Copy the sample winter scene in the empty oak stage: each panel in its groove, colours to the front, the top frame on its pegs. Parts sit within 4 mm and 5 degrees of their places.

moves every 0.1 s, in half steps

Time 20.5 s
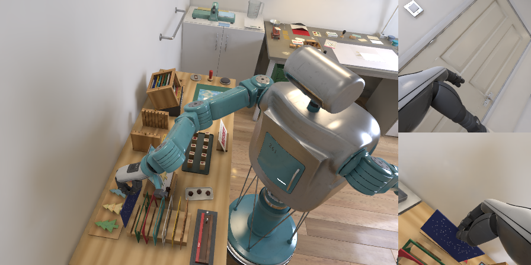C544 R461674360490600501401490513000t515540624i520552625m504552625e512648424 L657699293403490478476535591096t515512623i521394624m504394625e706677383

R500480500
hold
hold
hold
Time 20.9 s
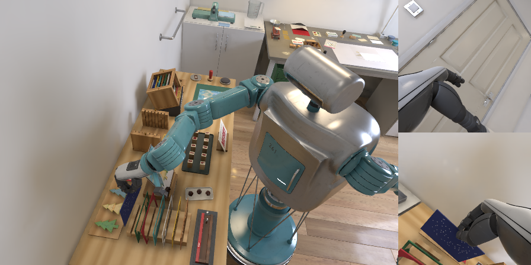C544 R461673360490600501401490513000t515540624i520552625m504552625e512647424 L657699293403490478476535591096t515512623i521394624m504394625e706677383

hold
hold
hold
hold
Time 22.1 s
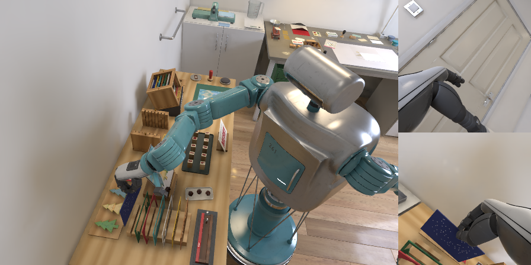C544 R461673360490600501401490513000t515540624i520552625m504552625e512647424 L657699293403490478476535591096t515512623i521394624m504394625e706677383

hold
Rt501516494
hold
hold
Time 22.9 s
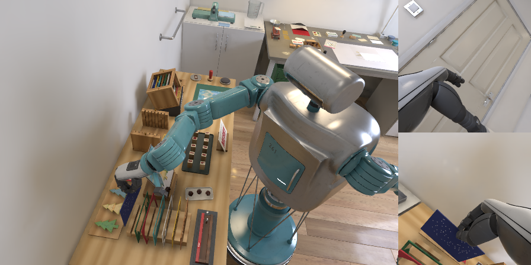C544 R461673360490599501401490513000t515540624i520552625m504552625e512647424 L657699293403490478476535591096t515512623i521394624m504394625e706677383

R498442510502500514500
R498418518503500524500
R494412529504498531500
R483430550505498536500e469484555
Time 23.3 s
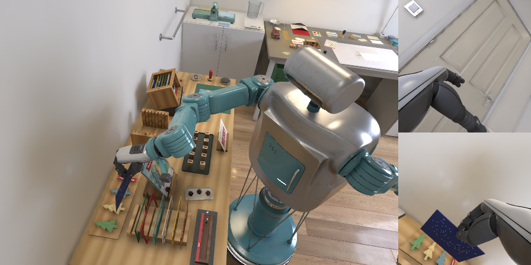C544 R459655365471596503405471512000t515540624i520552625m504552625e510642427 L657699293403490478476535591096t515512623i521394624m504394625e706677383

R475460574505500539500
R470490592505500539500
R470510602505500536500
R472518606504500529500
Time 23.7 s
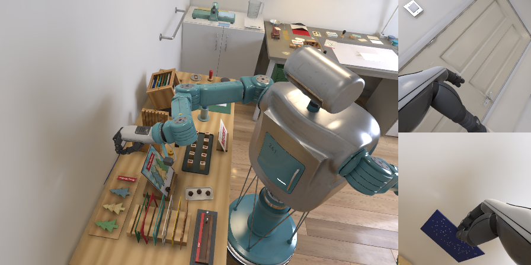C544 R453653382448585506415448510000t515540624i520552625m504552625e501646447 L657699293403490478476535591096t515512623i521394624m504394625e706677383

R474520606504498523500e480522615
R476518608502498514500e489516617
R478518611500500503500e498512612
R481514611e508508611
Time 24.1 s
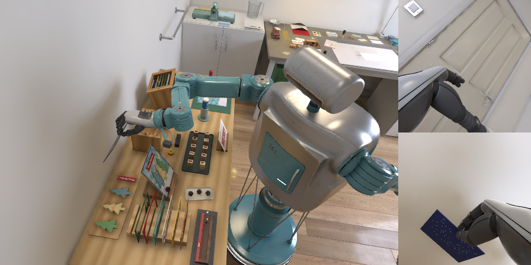C544 R447657408439579506421439509000t515540624i520552625m504552625e499650471 L657699293403490478476535591096t515512623i521394624m504394625e706677383

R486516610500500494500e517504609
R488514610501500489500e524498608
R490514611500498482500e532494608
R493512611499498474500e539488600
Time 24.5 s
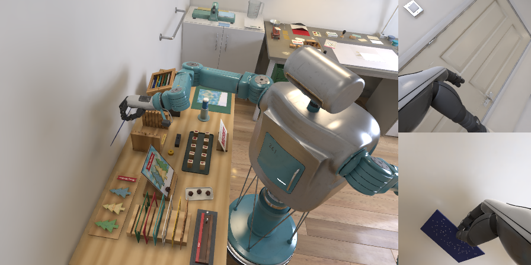C544 R445660431447585505416447508000t515540624i520552625m504552625e504650494 L657699293403490478476535591096t515512623i521394624m504394625e706677383

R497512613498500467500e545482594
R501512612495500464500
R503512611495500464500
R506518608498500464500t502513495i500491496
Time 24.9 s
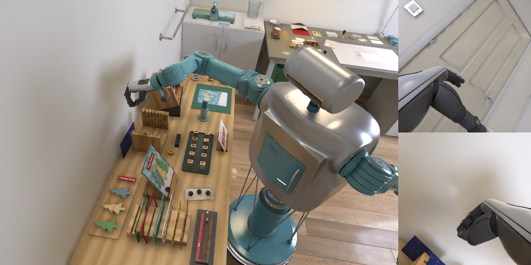C544 R447664454470595503405470509000t514544622i520551624m504549624e514646513 L657699293403490478476535591096t515512623i521394624m504394625e706677383

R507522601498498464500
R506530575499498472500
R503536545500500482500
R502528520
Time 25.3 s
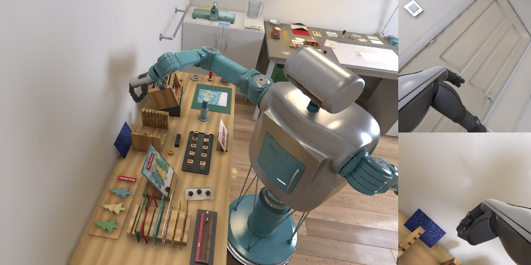C544 R448670468487599502401487508000t514544623i522551624m504549624e522644522 L657699293403490478476535591096t515512623i521394624m504394625e706677383

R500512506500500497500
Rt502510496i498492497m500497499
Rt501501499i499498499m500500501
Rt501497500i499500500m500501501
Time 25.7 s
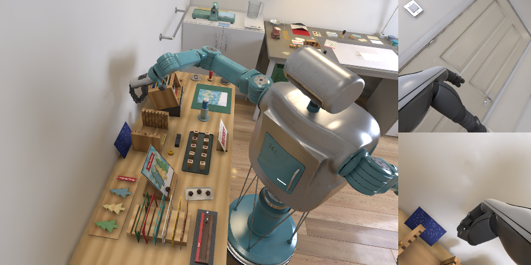C544 R448671468488599501401488508000t514543623i521552625m504550625e522644522 L657699293403490478476535591096t515512623i521394624m504394625e706677383

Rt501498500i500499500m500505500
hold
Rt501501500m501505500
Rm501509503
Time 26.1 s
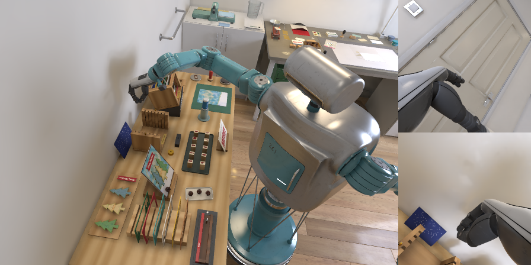C544 R448671468488599501401488508000t514541623i521552625m504555625e522644522 L657699293403490478476535591096t515512623i521394624m504394625e706677383

Rt501502500m500509503
Rm500509503
Rm500508502
Rm500508502
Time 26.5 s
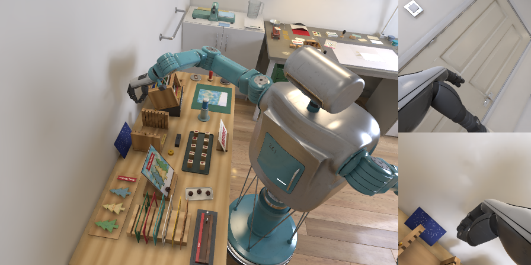C544 R448671468488599501401488508003t514541623i521552625m505566628e522644522 L657699293403490478476535591096t515512623i521394624m504394625e706677383

Rm500508501
Rm500508501
Rm500507500
Rm500507500
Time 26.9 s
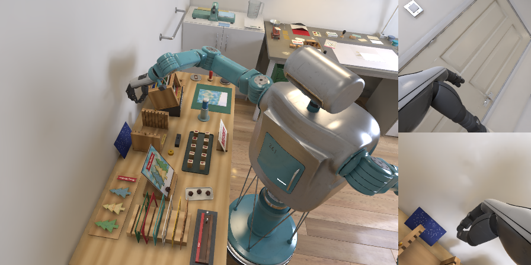C544 R448671468488599501401488508007t514541623i521552625m505576629e522644522 L657699293403490478476535591096t515512623i521394624m504394625e706677383

Rm500507500
Rm500508500
Rm500508500
Rm500508500
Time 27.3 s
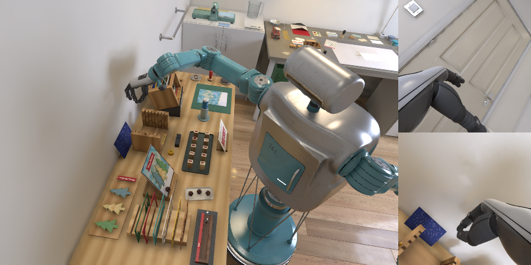C544 R448671468488599501401488508012t514541623i521552625m505585629e522644522 L657699293403490478476535591096t515512623i521394624m504394625e706677383

Rm500508499
Rm500507499
R503508506496504501500m500507499
R501522513489508502500m500507499
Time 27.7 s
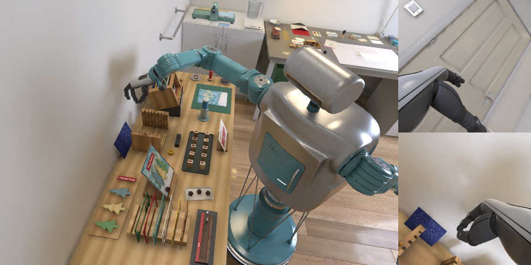C544 R449672469487599499401487510017t514541623i521552625m504594628e523644523 L657699293403490478476535591096t515512623i521394624m504394625e706677383

R502538523481512506500m500507499
R501550528475516509500m500507498
R501554531473518508500m500507498
R503556530471518507500m500507498
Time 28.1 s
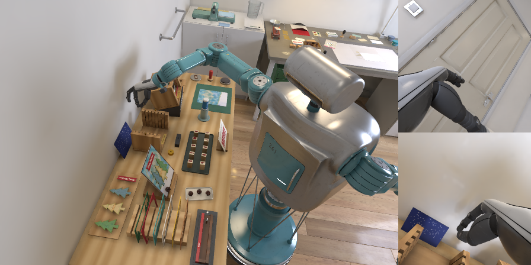C544 R449682474481597484404485524021t514541623i521552625m504603626e531643529 L657699293403490478476535591096t515512623i521394624m504394625e706677383

R501556528473518508500
R500556524473518508500
R499552514478514506500
R498548504487508504500
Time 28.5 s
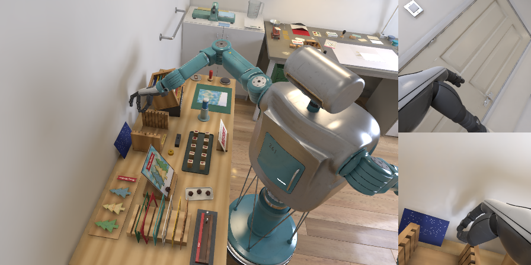C544 R448693478474592470408486537023t514541623i521552625m504607625e537641533 L657699293403490478476535591096t515512623i521394624m504394625e706677383

R496546493494504503500
R492546485
R492544483
R494540481
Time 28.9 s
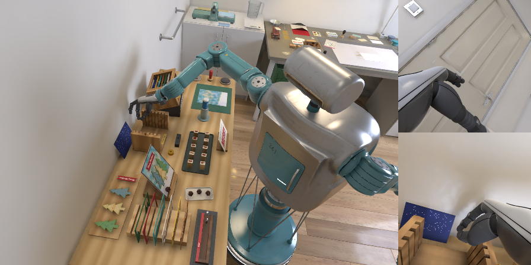C544 R447703475473591469409486538023t514541623i521552625m504607625e533643531 L657699293403490478476535591096t515512623i521394624m504394625e706677383

R496526487
R497510494
hold
hold
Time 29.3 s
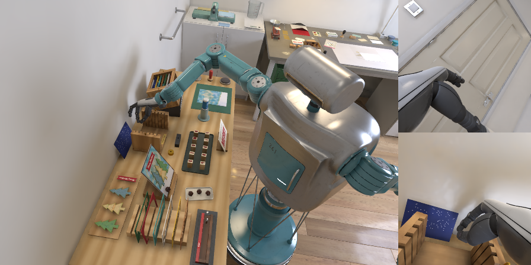C544 R447705474472591469409485538023t514541623i521552625m504607625e531644529 L657699293403490478476535591096t515512623i521394624m504394625e706677383

hold
hold
hold
hold
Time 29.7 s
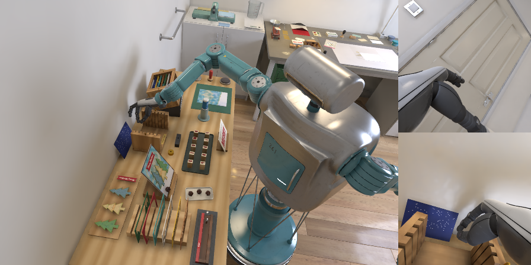C544 R447705474473591469409485538023t514541623i521552625m504607625e531644529 L657699293403490478476535591096t515512623i521394624m504394625e706677383

hold
hold
hold
hold
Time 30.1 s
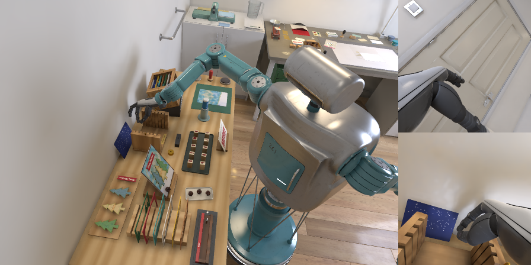C544 R447705474473591469409485538023t514541623i521552625m504607625e531644529 L657699293403490478476535591096t515512623i521394624m504394625e706677383

hold
hold
hold
hold
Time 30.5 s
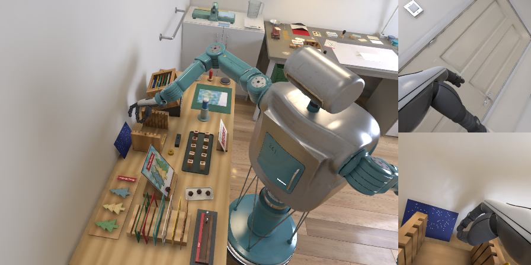C544 R447705474473591469409485538023t514541623i521552625m504607625e531644529 L657699293403490478476535591096t515512623i521394624m504394625e706677383

hold
hold
hold
hold
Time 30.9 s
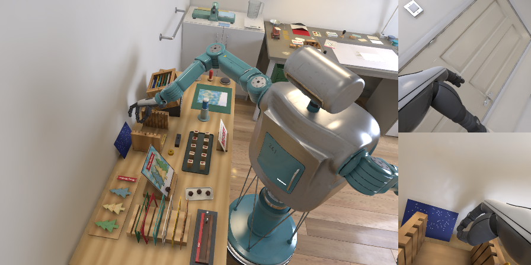C544 R447705474473591469409485538023t514541623i521552625m504607625e531644529 L657699293403490478476535591096t515512623i521394624m504394625e706677383

R499514493
R498528486
R497536481
R495536483
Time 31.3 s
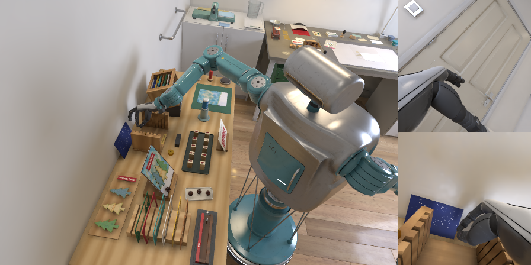C544 R446711471473591469409485538023t514541623i521552625m504607625e529646528 L657699293403490478476535591096t515512623i521394624m504394625e706677383

R497534481
R497534481
R498536483
R498534483501500501500
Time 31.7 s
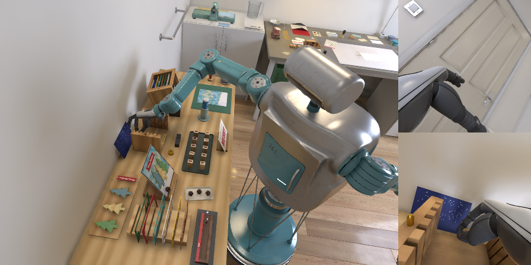C544 R445718467472591469409485538023t514541623i521552625m504607625e525650524 L657699293403490478476535591096t515512623i521394624m504394625e706677383

R497524484
R496514487
R500506492
R505504493
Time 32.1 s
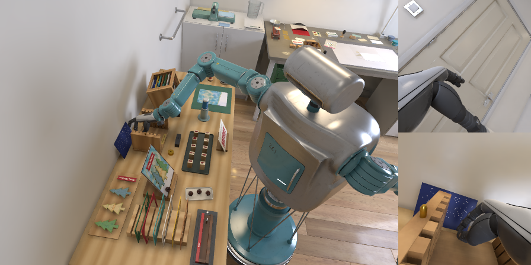C544 R445721465472591470409485538023t514541623i521552625m504607625e523652522 L657699293403490478476535591096t515512623i521394624m504394625e706677383

R507500496
R509498498
R509496498
R509498495
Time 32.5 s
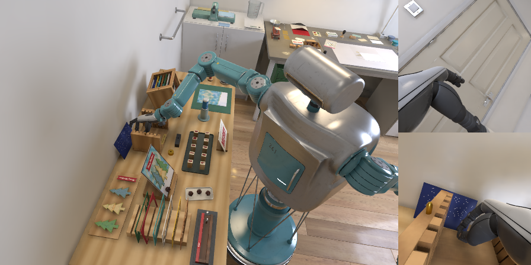C544 R447721464472591470409485538023t514541623i521552625m504607625e523652523 L657699293403490478476535591096t515512623i521394624m504394625e706677383

R509498495
R507496496
R507496496
R509498495
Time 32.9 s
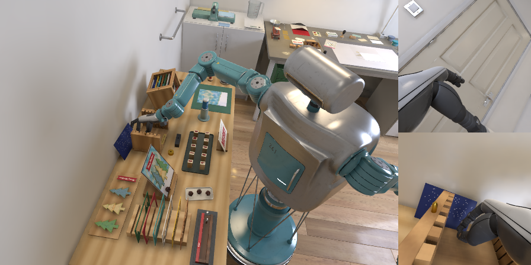C544 R449720463472591470409485538023t514541623i521552625m504607625e524652523 L657699293403490478476535591096t515512623i521394624m504394625e706677383

R509498495
R507498496
hold
R501500499
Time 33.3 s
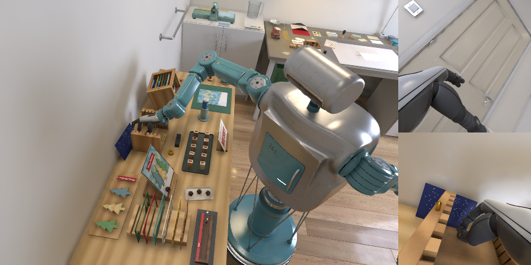C544 R450720462472591470409485538023t514541623i521552625m504607625e524652523 L657699293403490478476535591096t515512623i521394624m504394625e706677383

hold
hold
hold
hold
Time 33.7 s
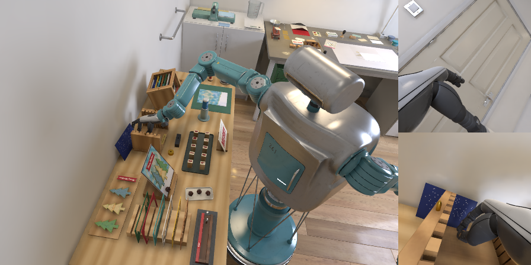C544 R450720462472591470409485538023t514541623i521552625m504607625e524652523 L657699293403490478476535591096t515512623i521394624m504394625e706677383

hold
hold
R504500499
R509498498
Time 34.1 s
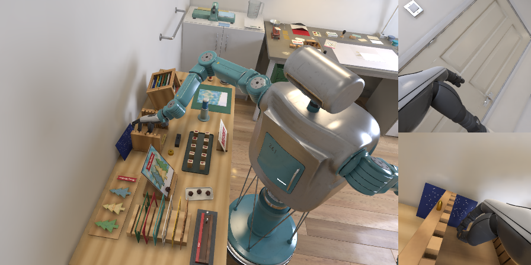C544 R450720462472591470409485538023t514541623i521552625m504607625e524652523 L657699293403490478476535591096t515512623i521394624m504394625e706677383

R510498499
R509498498499500499500
R509498498
R509498498
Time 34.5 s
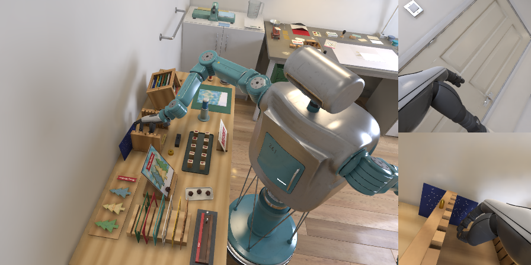C544 R452719461473591469409485538023t514541623i521552625m504607625e524651524 L657699293403490478476535591096t515512623i521394624m504394625e706677383

R510500499
R510500499
hold
hold
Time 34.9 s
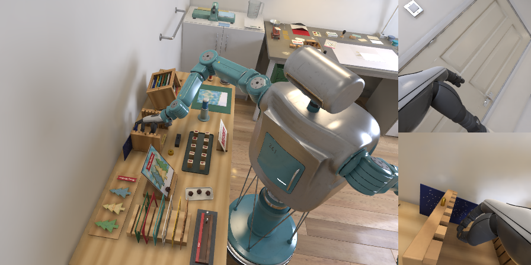C544 R454719461472591469409485538023t514541623i521552625m504607625e525651524 L657699293403490478476535591096t515512623i521394624m504394625e706677383

hold
hold
R501496504
R501492510
